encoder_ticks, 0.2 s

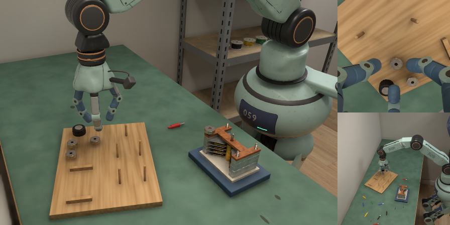R joints 12 38 71 3 62 -9, 574 -121 86, -1 1 -100, 100 -6 -1, 39, tips 0 -27 147, 24 13 146, -24 14 147. Torso joints 223. Base. Camera 890 457 497, -59 -62 -52, -74 67 3
2183,2479,2859,2081,2751,1941,39,0,-27,147,24,13,146,-24,14,147,223,0,0,2048

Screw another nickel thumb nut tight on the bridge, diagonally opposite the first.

2189,2502,2834,2078,2745,1849,39,0,-27,147,24,13,146,-24,14,147,223,0,0,2048
